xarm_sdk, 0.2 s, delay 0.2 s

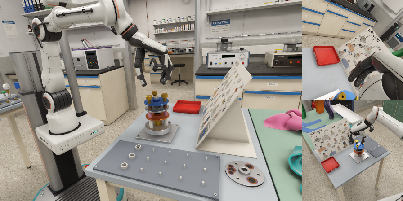R 592 200 217, 1 0 -100, 52 86 0, 60, tips 21 26 177, 33 108 178, 9 106 178, -14 57 94, -30 56 84. Base. Camera 1050 -327 373, -64 70 -33, 75 65 -7
arm.set_servo_cartesian([592.4, 199.5, 217.3, 179.9, 0.7, 149.0])
arm.set_gripper_position(373)
arm.move_thumb(21.3, 26.0, 176.9)
arm.move_index(33.4, 108.4, 178.5)
arm.move_middle(8.7, 105.9, 178.0)
arm.move_ring(-13.8, 57.2, 93.6)
arm.move_little(-29.9, 55.8, 84.2)
base.move(0.0, 0.0, 0.0)

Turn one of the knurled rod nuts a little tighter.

arm.set_servo_cartesian([592.4, 200.1, 224.8, 180.0, -0.2, 165.6])
arm.set_gripper_position(196)
arm.move_thumb(21.3, 41.7, 176.9)
arm.move_index(33.4, 93.1, 178.5)
arm.move_middle(8.7, 93.1, 178.1)
arm.move_ring(-13.9, 57.4, 93.1)
arm.move_little(-29.9, 56.1, 83.9)
base.move(0.1, -0.1, 0.0)
